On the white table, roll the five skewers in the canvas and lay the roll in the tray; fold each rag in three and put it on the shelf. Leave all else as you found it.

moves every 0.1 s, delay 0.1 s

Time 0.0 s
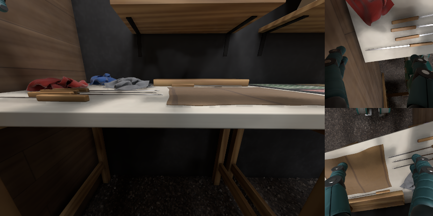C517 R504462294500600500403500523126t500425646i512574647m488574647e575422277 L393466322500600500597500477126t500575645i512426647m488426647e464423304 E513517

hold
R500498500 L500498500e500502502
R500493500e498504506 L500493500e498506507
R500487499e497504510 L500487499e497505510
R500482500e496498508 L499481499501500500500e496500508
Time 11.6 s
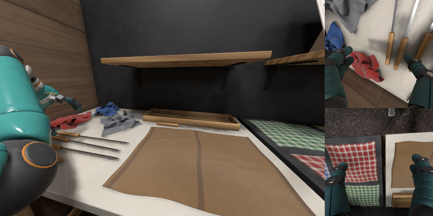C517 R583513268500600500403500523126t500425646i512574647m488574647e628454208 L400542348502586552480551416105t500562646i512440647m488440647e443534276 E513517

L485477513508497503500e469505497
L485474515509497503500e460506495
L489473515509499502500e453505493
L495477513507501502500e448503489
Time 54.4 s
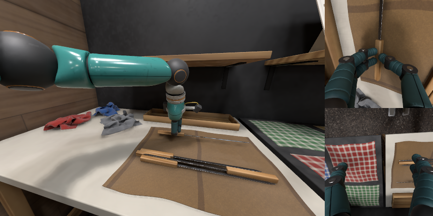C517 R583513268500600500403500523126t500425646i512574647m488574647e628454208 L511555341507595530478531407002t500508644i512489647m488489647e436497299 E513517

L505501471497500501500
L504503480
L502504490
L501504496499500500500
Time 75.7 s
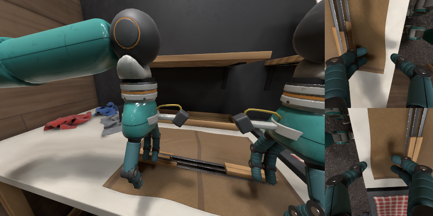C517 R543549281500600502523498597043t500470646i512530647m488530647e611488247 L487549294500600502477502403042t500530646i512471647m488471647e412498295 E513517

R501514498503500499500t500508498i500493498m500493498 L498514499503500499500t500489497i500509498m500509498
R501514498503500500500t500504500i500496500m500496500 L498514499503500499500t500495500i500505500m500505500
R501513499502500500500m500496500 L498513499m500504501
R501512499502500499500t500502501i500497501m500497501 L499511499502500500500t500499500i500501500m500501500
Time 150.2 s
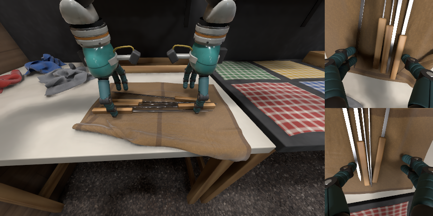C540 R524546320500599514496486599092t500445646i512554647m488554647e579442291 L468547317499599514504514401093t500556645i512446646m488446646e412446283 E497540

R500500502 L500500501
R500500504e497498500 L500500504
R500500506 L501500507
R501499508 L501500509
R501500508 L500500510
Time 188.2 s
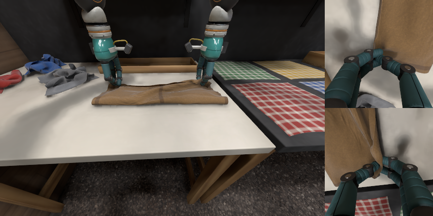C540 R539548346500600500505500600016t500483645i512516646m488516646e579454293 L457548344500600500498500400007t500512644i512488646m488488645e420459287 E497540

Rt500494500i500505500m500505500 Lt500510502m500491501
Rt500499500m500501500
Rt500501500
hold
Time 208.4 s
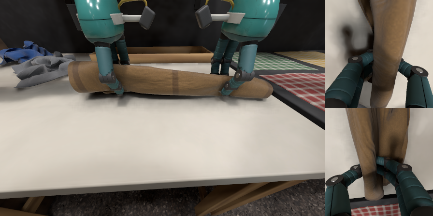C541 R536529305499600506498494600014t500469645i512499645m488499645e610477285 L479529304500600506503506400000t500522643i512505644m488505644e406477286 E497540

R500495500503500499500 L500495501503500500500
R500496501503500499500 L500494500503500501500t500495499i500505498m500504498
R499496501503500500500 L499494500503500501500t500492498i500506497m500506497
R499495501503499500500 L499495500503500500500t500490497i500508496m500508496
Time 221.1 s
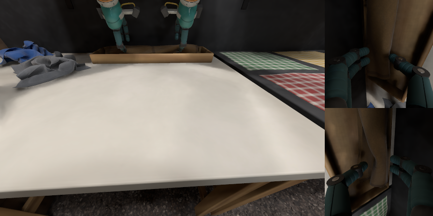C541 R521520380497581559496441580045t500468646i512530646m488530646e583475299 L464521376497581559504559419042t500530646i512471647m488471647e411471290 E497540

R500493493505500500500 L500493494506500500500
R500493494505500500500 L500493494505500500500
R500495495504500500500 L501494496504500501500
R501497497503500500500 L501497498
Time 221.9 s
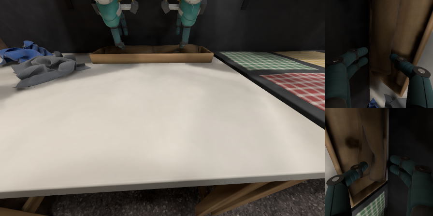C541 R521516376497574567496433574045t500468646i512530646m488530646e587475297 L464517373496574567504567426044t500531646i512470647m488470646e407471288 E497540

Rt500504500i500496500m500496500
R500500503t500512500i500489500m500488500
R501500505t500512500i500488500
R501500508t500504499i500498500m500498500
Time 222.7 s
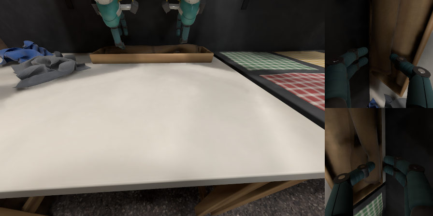C541 R522517383497575566496434575016t500484643i512517645m488517645e583474298 L464517373496574567504567426044t500531646i512470647m488470646e407471288 E497540

R502501513499500500500t500503500i500497500m500497500
R502501513498500500500t500495502i500503501m500503501
R501503513497500500500i500502501m500502501
R501505512496500500500
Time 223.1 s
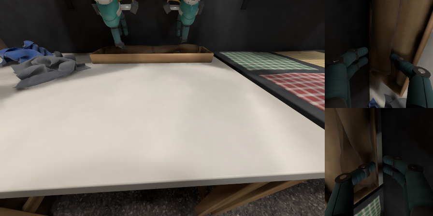C541 R523518389497577563496437577018t500482645i512517646m488517646e579474300 L464517373496574567504567426044t500531646i512470647m488470646e407471288 E497540

R501506511496500500500
R501508508496500500500
R500509505495500500500
R500508503496500500500e491496502
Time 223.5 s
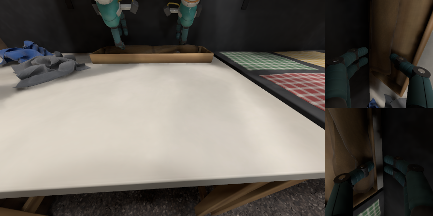C541 R523521392497582558496442582018t500482645i512518647m488518647e573474301 L464517373496574567504567426044t500531646i512470647m488470646e407471288 E497540

R500506501497500500500t500499501e495497501
Rt500497501
hold
Rt500495502
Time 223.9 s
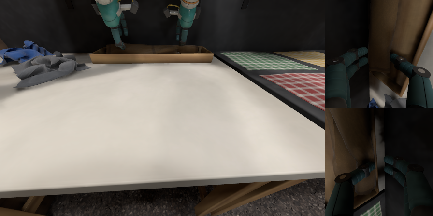C540 R518523397496583556495444583017t500484644i512518647m488518647e568474306 L459518377496574567505567426044t500531646i512470647m488470646e403472291 E497540

Rt500494502
hold
Rt500493502
hold
Rt500492503
hold
R501503499
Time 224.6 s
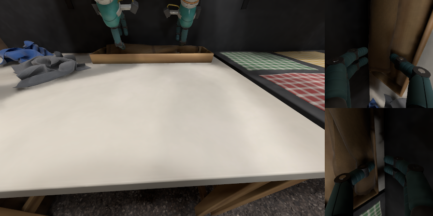C540 R518523397496583556495444583018t500483645i512518647m488518647e567474306 L459518377496574567505567426044t500531646i512470647m488470646e403472291 E497540

R501504496t500492502
R501504494
R501504492
R501504491t500492502
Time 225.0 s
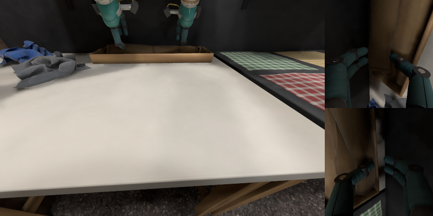C540 R523521391497583556496444582019t500482645i512518647m488518647e574473301 L464517373496574567504567426044t500531646i512470647m488470646e407471288 E497540

R501504492
R502504492
R502505492t500491502
R501505492
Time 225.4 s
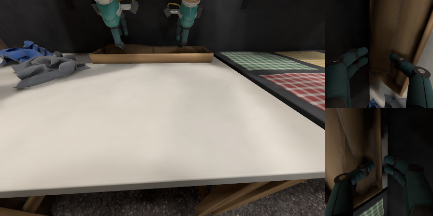C540 R518523392496583556496444583021t500480646i512518647m488518647e573475305 L459518377496574567505567426044t500531646i512470647m488470646e403472291 E497540

R501502493t500495501
R501501493t500498501
Rt500500501
R500501499t500502500
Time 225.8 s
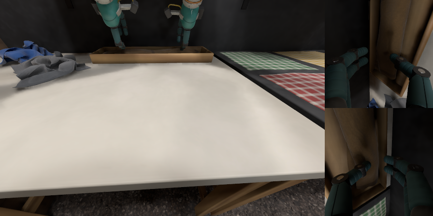C541 R523522384497583556496444583026t500475647i512518647m488518647e580474299 L464517373496574567504567426044t500531646i512470647m488470646e407471288 E497540

Rt500503499
Rt500503499
Rt500503499
Rt500503499
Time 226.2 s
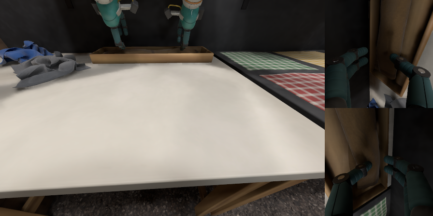C541 R523522384497583556496444583022t500479646i512518647m488518647e580474299 L464517373496574567504567426044t500531646i512470647m488470646e407471288 E497540

hold
hold
hold
hold
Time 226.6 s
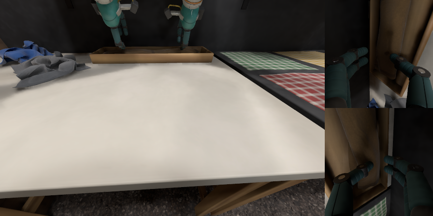C541 R523522384497583556496444583020t500480646i512518647m488518647e580474299 L464517373496574567504567426044t500531646i512470647m488470646e407471288 E497540

hold
R500499499501500500500
R500497498502500500500
R501495497504500500500
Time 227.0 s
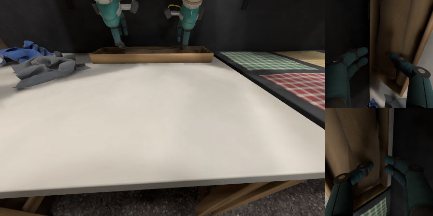C541 R523522384497582557496443582020t500480646i512518647m488518647e580474299 L464517373496574567504567426044t500531646i512470647m488470646e407471288 E497540

R501493496506500500500
R500494494505500500500
R500495492503500500500
R501496492502500500500 L500500500
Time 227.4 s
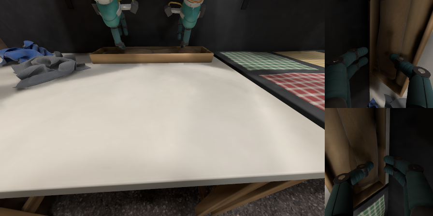C541 R523519382497578563496437578020t500480646i512518647m488518647e585475298 L464517373496574567504567426044t500531646i512470647m488470646e407471288 E497540

R501496492502500500500
R500497491502500500500
R500497491502500500500
R501496491
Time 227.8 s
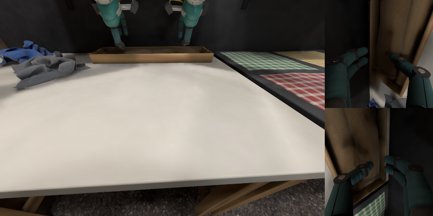C541 R524518378496576565496435576020t500480646i512518647m488518647e588475297 L464517373496574567504567426044t500531646i512470647m488470646e407471288 E497540

R501496492501500500500e507496498
R500498494502500500500
R499499496
R500500498
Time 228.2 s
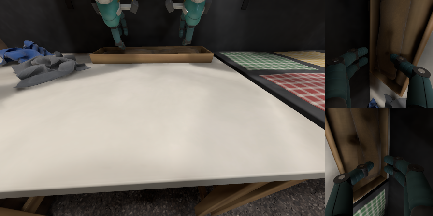C541 R524516375497574567496433574020t500480646i512518647m488518647e590474296 L464517373496574567504567426044t500531646i512470647m488470646e407471288 E497540

hold
hold
R500500494t500496500i500504500m500504500 L500499494t500495500i500505500m500504500
R500499487t500494500i500507500m500507500 L500499487m500505500
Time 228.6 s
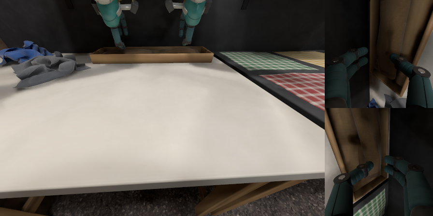C541 R524516374496574567496433574021t500480646i512518647m488518647e591474296 L464517372496574567504567426043t500530646i512471647m488470646e407471288 E497540

R501498477i500506500m500506500 L499498477i500505500
R500498470 L499497469t500497499m500502500e484496491
R500498466 L499497466t500492498i500506499m500505499e483495491
R500497466499500500500 L498496466499500500500t500499500i500501500m500501500e485495491
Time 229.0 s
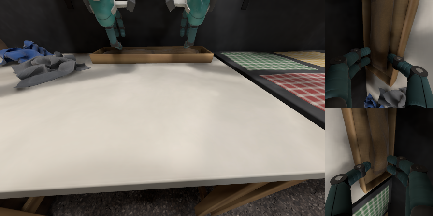C541 R524515360496574567496433574033t500475646i512524647m488524647e596475294 L464516358496574567504567426029t500523645i512477646m488476646e400470284 E497540

R499495467495500500500 L496494467495500500500
R498489469491500500500 L494489470491500500500i500498500
R498490468489500499500e500488502 L492490469489500500500t500502500
R498489469488500499500e499487503 L492487470488500499500
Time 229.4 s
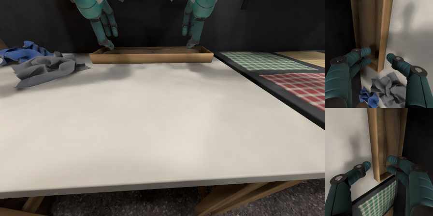C541 R523511345497582557496443582033t500475646i512524647m488524647e598472293 L461511344497582557504557418033t500525645i512476646m488476646e395466281 E497540

R498489469488500499500e497489503 L492487470488500499500
R497489470488500499500 L492488472488500499500
R498490477491500499500 L494491478491500500500
R499495485494500500500 L496494485494500500500
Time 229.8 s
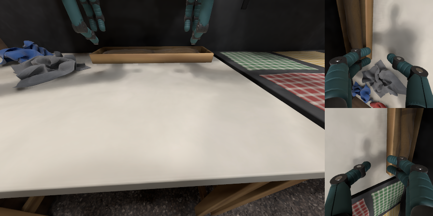C541 R522507333498590544495456590033t500475646i512524647m488524647e597468294 L458507332498590544504544410033t500525645i512476646m488476646e390461277 E497540

R499498493 L498497493
R500499498
R500500500499500499500 L500501500499500500500
R500500500
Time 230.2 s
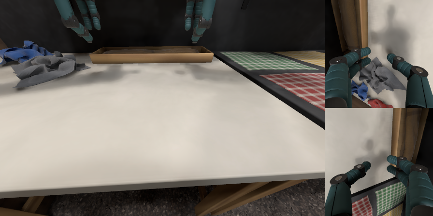C541 R522506332498591542495458590033t500475646i512524647m488524647e597467294 L457506331498591542504542410033t500525645i512476646m488476646e390460277 E497540

R500500500500500500500
R500500500
B500503500
B499508500
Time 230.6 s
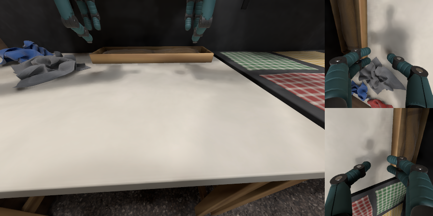C541 R522506332498591542495458590033t500475646i512524647m488524647e596467294 L457506331497591542504542409033t500525645i512476646m488476646e389460277 E497540

L499500501 B499513500
B499518500
B499523500
B499527500
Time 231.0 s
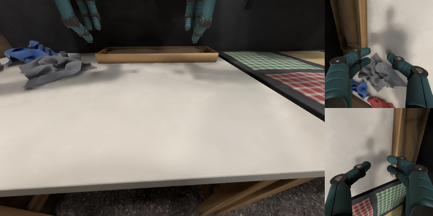C540 R519503335497591542495458590033t500475646i512524647m488524647e594464298 L454503334497591542505542409033t500525645i512476646m488476646e387456279 E497540

B499530501
B499533501
B498535500
B498536500
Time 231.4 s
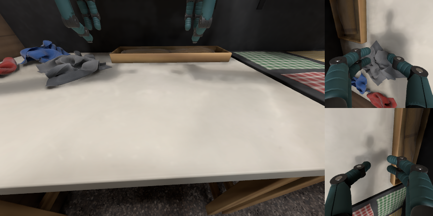C540 R513508334497591542495458590033t500475646i512524647m488524647e587469297 L448508333497591542505542409033t500525645i512476646m488476646e381462278 E497540

B498535501
B499535501
B499533500
B499531500
